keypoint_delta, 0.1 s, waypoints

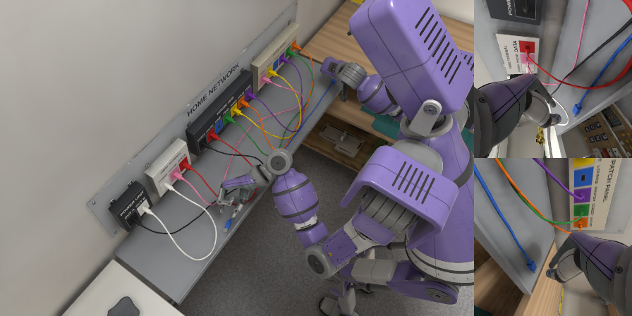R 345 1017 1097, 44 66 61, -82 0 58, 0, tips 15 38 124, 16 56 125, 6 43 73, -10 40 66. L -61 1008 501, -30 65 -70, 92 0 -39, 8, tips 15 -31 124, 15 -64 126, 6 -44 74, -10 -40 66. Base. Camera 1077, -3 82 57, 100 3 0

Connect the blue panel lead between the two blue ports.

R500512501505500496497500502t500500500i500500500m500500501r500500500 L498519496505500498497500502t500501500i500500499m500500500r500500500 B500500500
